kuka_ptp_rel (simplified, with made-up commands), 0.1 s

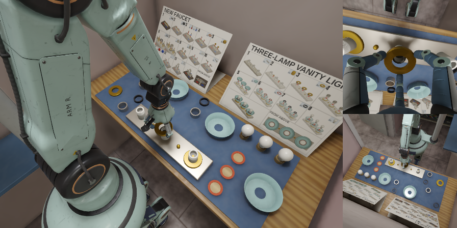R joints -3 9 145 0 19 -67, 268 18 121, 0 1 -100, 34 94 1, 70, tips 0 -42 146, 38 21 146, -38 21 146. Torso joints 291. Base. Camera 41 -279 743, 39 42 -82, 69 -72 -4

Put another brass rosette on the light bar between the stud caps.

PTP_REL {A1 0.05, A2 0.18, A3 0.07, A4 0.09, A5 -0.26, A6 -0.14}
GRIP(54.6)
